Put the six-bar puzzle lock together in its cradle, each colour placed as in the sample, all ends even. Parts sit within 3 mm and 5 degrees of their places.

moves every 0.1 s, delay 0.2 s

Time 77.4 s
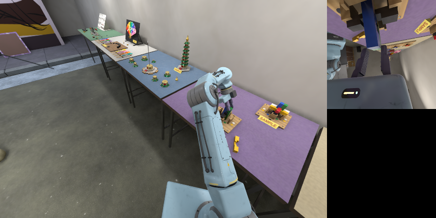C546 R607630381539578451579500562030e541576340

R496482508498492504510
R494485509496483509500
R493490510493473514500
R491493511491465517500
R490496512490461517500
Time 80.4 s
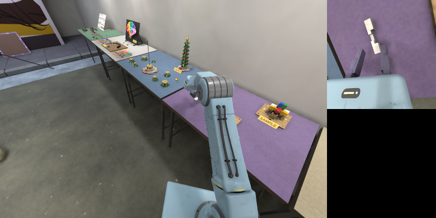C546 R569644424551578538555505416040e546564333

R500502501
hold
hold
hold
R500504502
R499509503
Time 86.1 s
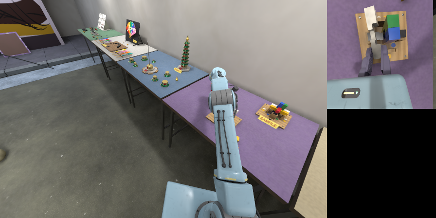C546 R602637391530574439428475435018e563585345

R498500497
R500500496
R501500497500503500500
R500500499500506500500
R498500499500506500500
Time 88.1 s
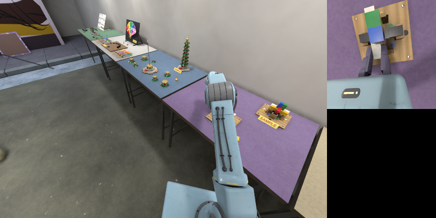C546 R599640387539577449421499439018e556574340

R501504500
R501503501
hold
hold
hold
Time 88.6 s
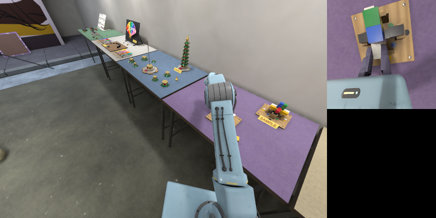C546 R599642388539576449421499439018e556575341

R500501500500500500511
hold
hold
hold
hold
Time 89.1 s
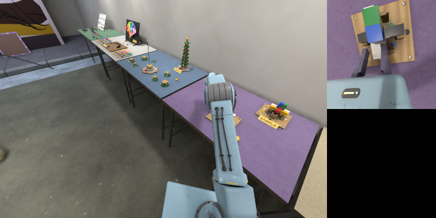C546 R599642387539576449421499439030e556575341

hold
R499498500
R498495501
R496487502
R493480502500499500518
R487473495501497502500
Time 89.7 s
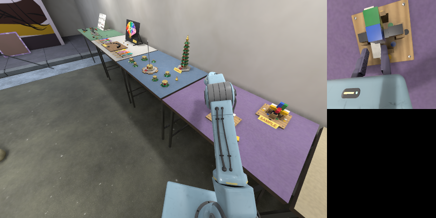C546 R598639388539576449421499439030e555574340

R483470486503496505500
R483473473505494507500
R483478462506492509500
R488486454507490510500
R494493449507490510500
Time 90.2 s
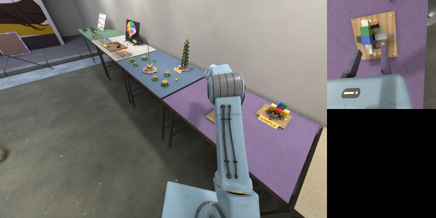C546 R591627380537582456426497432048e552560331

R501503447507490509500
R507512448507490508500
R513522452507490508500
R517530457507490507500
R521536465507491506500
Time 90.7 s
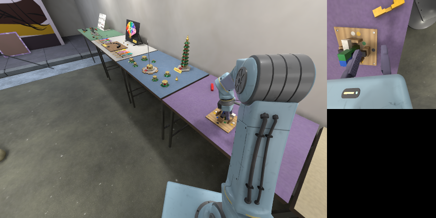C546 R591627352529592474442496419048e555535303

R522540474507492505500
R519534483505494504500
R513524491503496502500
R507512496501498501500
R502504499
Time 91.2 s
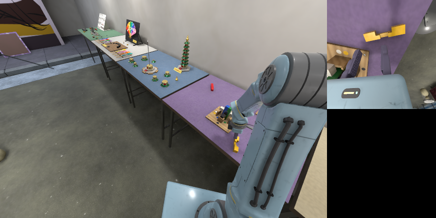C546 R601646337522597488454500411048e564533297

hold
hold
hold
R501504500
R501509499500501500500
R501512499
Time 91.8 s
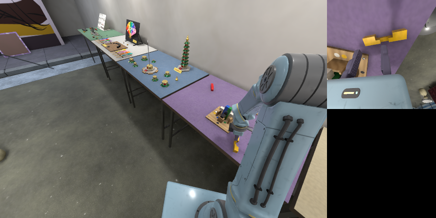C546 R602649336521597489455500411048e566534299

R502512500
R502510500
R501507501
hold
hold
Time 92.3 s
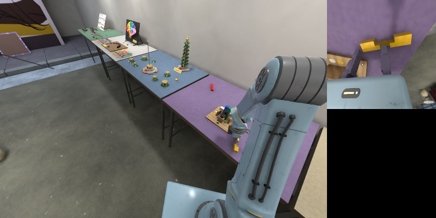C546 R603654336521597489454500411048e568537304

R500500500500500500460
R500500500500500500460
R500500500500500500460
R500500500500500500461
hold
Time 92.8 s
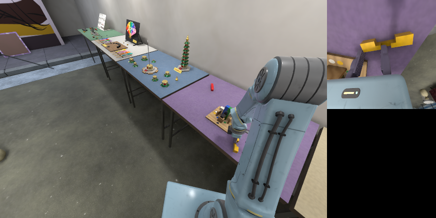C546 R603654336521597489454500411039e568537304

hold
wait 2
R500496500
R500491500
R499481503500499500500e493492489
R498473509500496500500
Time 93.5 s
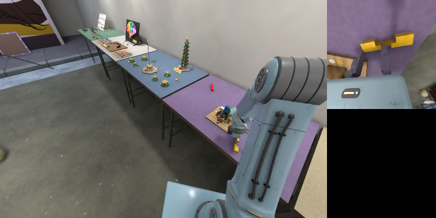C546 R603653336521597489454500411038e567536302

R495468519502488499500
R493467529503479498500
R490472537503469495500
R489479543503462493500
R488486546503459492500
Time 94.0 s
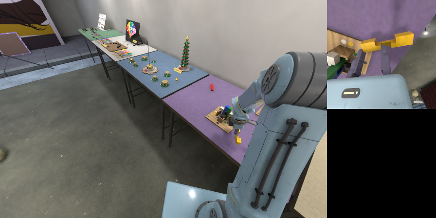C546 R600638346525597497476503403038e563531295

R489492545502460490500
R489497543501463488500
R489501538501467488500
R492503527501478492500
R495503517501488496500
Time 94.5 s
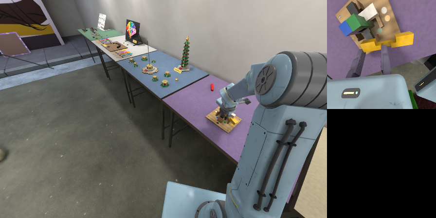C546 R595633368535592520542504410038e562533298

R498503508500495498500
hold
R500500500
hold
hold
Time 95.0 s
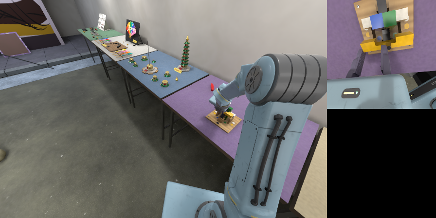C546 R592634376537588529562500422038e560535302

R502506502500505500500
R503511504500508500500
R504512505500507499500
R505508504500505499500
R505504504
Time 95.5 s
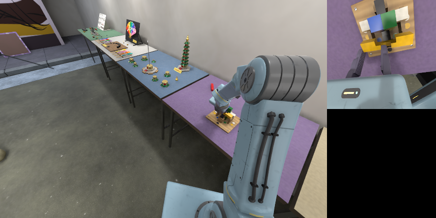C546 R593637378539588526555500417038e559537306

R505501503
R504500501
R503500499
R503500498500497500500
R503500499500494500500
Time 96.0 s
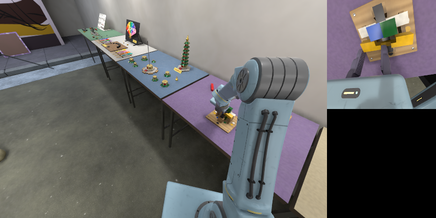C546 R596639379540588525554500416038e560539308

R504500502500493500500
R504500504500494500500
R503500504
R502500502
R501502501
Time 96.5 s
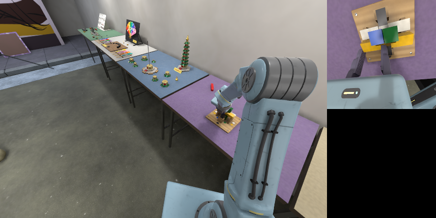C546 R597639380537588529562500421038e563538307

R501503500
R499503499500500501500
R499502498499500502500
R500501500495500507500
R502500501491500512500
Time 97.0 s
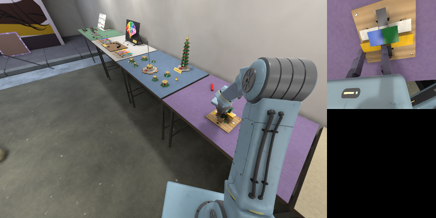C546 R597640380536589529562500421038e564539308

R503500502490500513500
R502500502492500510500
R502501502496500505500
R502502501
R501503500
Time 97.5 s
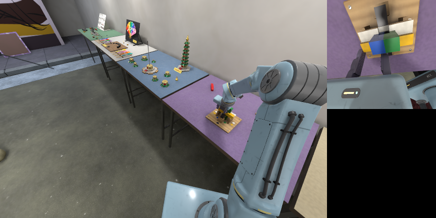C546 R598640380519597516562500421038e576541308

R501504500
R501504500
R500503500500500500500
hold
hold
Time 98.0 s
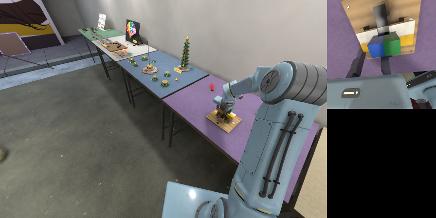C546 R598641380519597515562500421038e577542309

R500501500500500500510
R500501500500500500507
hold
hold
hold
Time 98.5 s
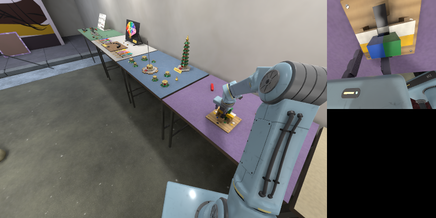C546 R598642380519597515562500422046e577542309

hold
R500498499
R500494499
R499486498
R498478500501500500494
R494469508503498500500
R490464519505494499500
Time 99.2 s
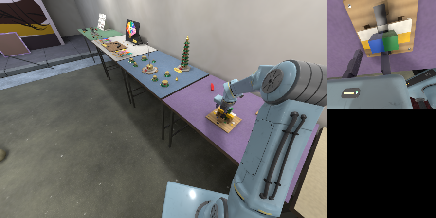C546 R598636380519597516562501422045e576540306

R488465532508491497500
R489468545511488495500
R493475554513487495500
R499481558513487494500
R504490561512488494500
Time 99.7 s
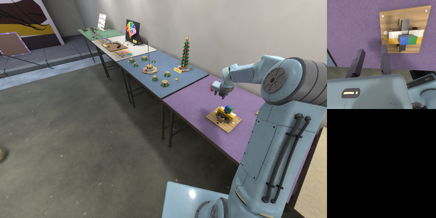C546 R592618399520591535575508434040e574540307

R507497560512488493500
R512505560512489492500
R514512558512489492500
R516520554512490492500
R519526550512490492500
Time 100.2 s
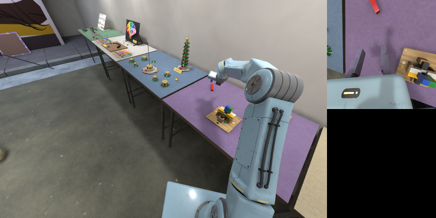C546 R597618432521578558589510455040e579556323

R521534546512491491500
R524540539511492491500
R522544531510492491500
R522544523509494493500
R516534514506496495500
